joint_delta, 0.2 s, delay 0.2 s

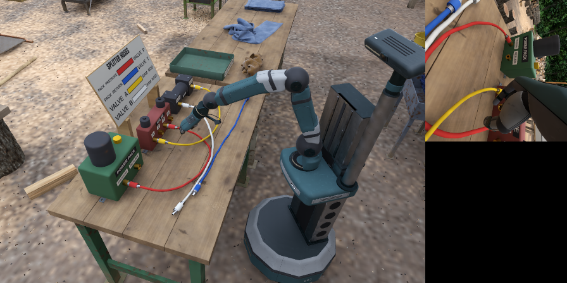R joints 24 14 105 22 -55, 571 -252 938, 1 -55 -84, 94 30 -18, 17, tips 15 24 124, 15 70 125, 6 43 74. Torso joints 476. Base. Camera 715 839 1872, -18 -71 -68, -97 24 0

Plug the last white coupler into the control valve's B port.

R391476540452827500t500500500i500499500m500500500 B500500500
